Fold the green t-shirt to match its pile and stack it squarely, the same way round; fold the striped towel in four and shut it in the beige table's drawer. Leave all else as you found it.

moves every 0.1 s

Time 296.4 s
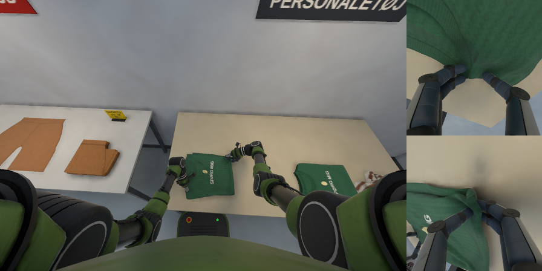C558 R549746351467594502594533496000t500492642i512509645m488509645e566649282 L470749307500600500539500408025t500521644i512479645m488479646e446658246 E500557

L499501499t500488496i500510497m500510497
Lt500495499i500506499m500506499
L499501500t500500501i500502501m500502501
L500501500t500503503i500499502m500499502
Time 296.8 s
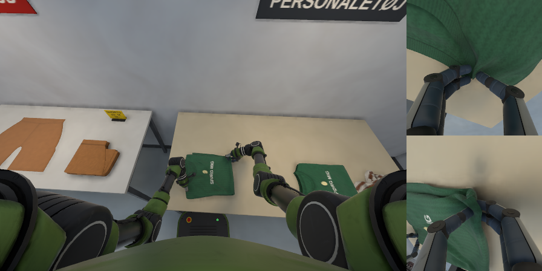C558 R549746351467594502594533496000t500492642i512509645m488509645e566649282 L470750307500600500539500408008t500512642i512487644m488487644e446658246 E500557

hold
L500502499t500502502
Lt500502501m500498501
L500501499
Lt500503501i500497502m500497501
L499501500t500505502i500495502m500495502
Lt500507502i500493502m500493502
Lt500507502i500492502m500493502
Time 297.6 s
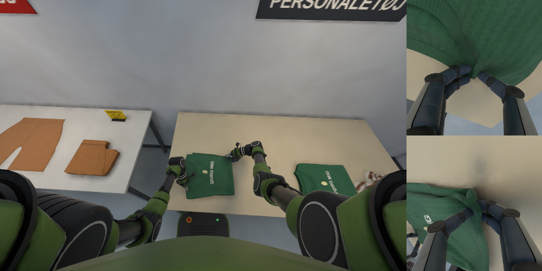C558 R549746351467594502594533496000t500492642i512509645m488509645e566649282 L470749307500600500539500408014t500516645i512485645m488485646e446658246 E500557

Lt500507501i500493502m500493501
Lt500506501i500493502m500493501
Lt500506501i500493502m500494501
Lm500495501
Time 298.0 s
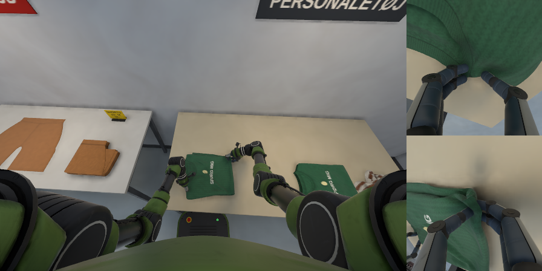C558 R548746351467594502594533496000t500492642i512509645m488509645e566649282 L470749307500600500539500408025t500522645i512481646m488479646e446658247 E500557

L500501499t500498499i500500501m500501500
Lt500490497i500506498m500506498
Lt500483494i500512496m500512496
L499502499t500482492i500514495m500514495
